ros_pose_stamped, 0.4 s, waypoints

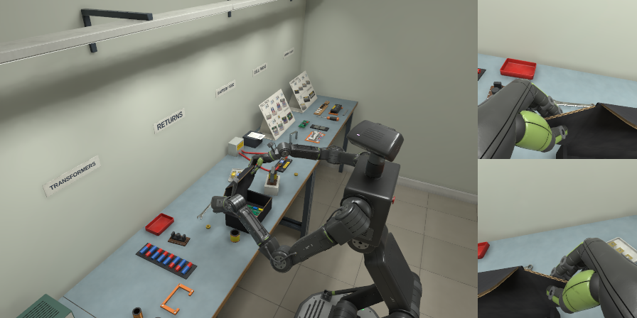R 651 -153 186, 22 70 -68, 94 -33 -3, 0, tips 15 36 124, 21 50 125, 4 52 124, -13 51 123, -28 49 109. L 648 141 177, 21 -70 -68, -95 -32 4, 0, tips 15 -38 124, 20 -52 125, 4 -53 125, -13 -54 122, -28 -50 110. Base. Camera -52 1200 1185, 43 -74 -52, -87 -49 -1
right_pose: {position: {x: 0.6510, y: -0.1530, z: 0.1858}, orientation: {x: -0.750, y: -0.526, z: -0.319, w: 0.242}}
right_gripper: {position: 0.0000}
right_thumb: {thumb_x: 0.0149, thumb_y: 0.0363, thumb_z: 0.1238}
right_index: {index_x: 0.0211, index_y: 0.0497, index_z: 0.1248}
right_middle: {middle_x: 0.0038, middle_y: 0.0517, middle_z: 0.1241}
right_ring: {ring_x: -0.0128, ring_y: 0.0511, ring_z: 0.1229}
right_little: {little_x: -0.0280, little_y: 0.0486, little_z: 0.1092}
left_pose: {position: {x: 0.6481, y: 0.1406, z: 0.1774}, orientation: {x: 0.750, y: -0.528, z: 0.313, w: 0.246}}
left_gripper: {position: 0.0000}
left_thumb: {thumb_x: 0.0145, thumb_y: -0.0384, thumb_z: 0.1239}
left_index: {index_x: 0.0204, index_y: -0.0517, index_z: 0.1251}
left_middle: {middle_x: 0.0039, middle_y: -0.0533, middle_z: 0.1255}
left_ring: {ring_x: -0.0131, ring_y: -0.0544, ring_z: 0.1223}
left_little: {little_x: -0.0280, little_y: -0.0497, little_z: 0.1096}
base: {forward: 0.0000, left: 0.0000, turn_left: 0.000}

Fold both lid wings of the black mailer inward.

right_pose: {position: {x: 0.6346, y: -0.1406, z: 0.1861}, orientation: {x: -0.864, y: -0.313, z: -0.366, w: 0.145}}
right_thumb: {thumb_x: 0.0161, thumb_y: 0.0467, thumb_z: 0.1203}
right_index: {index_x: 0.0209, index_y: 0.0457, index_z: 0.1238}
right_middle: {middle_x: 0.0039, middle_y: 0.0507, middle_z: 0.1234}
right_ring: {ring_x: -0.0120, ring_y: 0.0465, ring_z: 0.1211}
right_little: {little_x: -0.0279, little_y: 0.0485, little_z: 0.1092}
left_pose: {position: {x: 0.6307, y: 0.1266, z: 0.1775}, orientation: {x: 0.862, y: -0.323, z: 0.359, w: 0.152}}
left_thumb: {thumb_x: 0.0163, thumb_y: -0.0485, thumb_z: 0.1208}
left_index: {index_x: 0.0201, index_y: -0.0468, index_z: 0.1232}
left_middle: {middle_x: 0.0041, middle_y: -0.0503, middle_z: 0.1241}
left_ring: {ring_x: -0.0123, ring_y: -0.0503, ring_z: 0.1207}
left_little: {little_x: -0.0279, little_y: -0.0504, little_z: 0.1095}
